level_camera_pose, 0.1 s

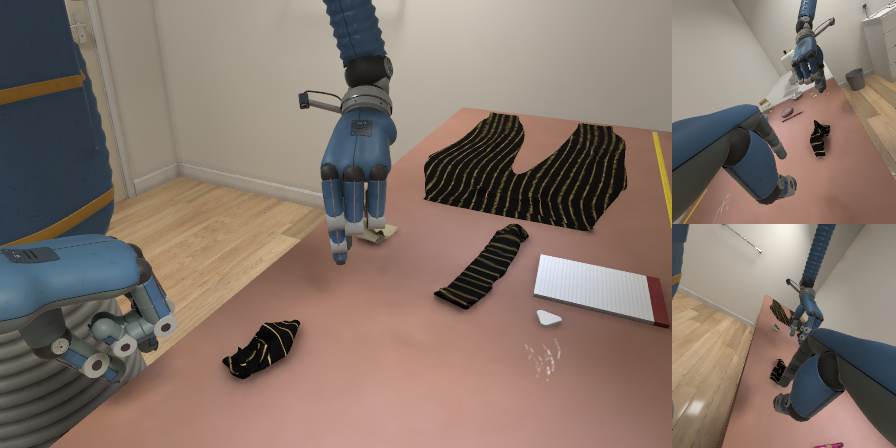R -249 405 450, 18 96 19, 66 -26 71, 7, tips 26 52 198, 29 98 200, 10 70 120, -18 65 106. L 12 399 701, -2 97 -23, 10 23 97, 24, tips 26 -40 198, 28 -109 200, 11 -70 120, -18 -65 106. Camera 521, 0 46 89, 100 0 0
R438601363518596519566474571007t500500500i500500500m500500500r500500500 L503600425498597477510523597024t500500500i500500500m500500500r500500500

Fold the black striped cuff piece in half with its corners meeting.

L492602418504596472495529596024t500501500i500499500m500501499r500501500
